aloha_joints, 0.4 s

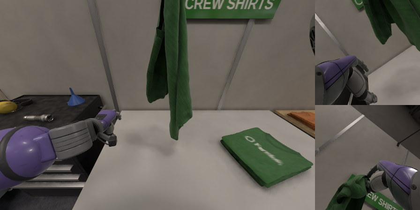R joints 138 18 -49 79 29 -83 40, 567 -77 1622, 85 0 -53, 53 1 85, 0, tips 18 55 120, 22 71 126, 5 38 120, -12 53 122. L joints 80 63 -68 137 17 -76 76, 496 183 1062, 43 0 -91, -91 0 -43, 71, tips 15 -4 125, 21 -89 126, 4 -90 125, -13 -89 121. Torso joints 478. Base. Head 0 32. Camera 152 0 1390, 85 0 -53, 0 -100 0
[1.390, 1.102, -1.192, 2.386, 0.302, -1.318, 1.319, 0.74, 0.015, -0.004, 0.125, 0.021, -0.089, 0.126, 0.004, -0.090, 0.125, -0.013, -0.089, 0.121, 2.415, 0.308, -0.853, 1.377, 0.509, -1.446, 0.703, 0.00, 0.018, 0.055, 0.120, 0.022, 0.071, 0.126, 0.005, 0.038, 0.120, -0.012, 0.053, 0.122, 0.478, 0.000, 0.000, 0.000, -0.001, 0.558]

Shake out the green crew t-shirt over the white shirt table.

[1.327, 1.235, -1.179, 2.453, 0.187, -1.117, 1.347, 0.83, 0.015, 0.000, 0.125, 0.021, -0.094, 0.125, 0.004, -0.094, 0.125, -0.013, -0.094, 0.121, 2.416, 0.308, -0.853, 1.378, 0.509, -1.446, 0.704, 0.00, 0.019, 0.074, 0.108, 0.021, 0.052, 0.120, 0.005, 0.037, 0.120, -0.012, 0.053, 0.122, 0.478, 0.000, 0.000, 0.000, -0.001, 0.559]
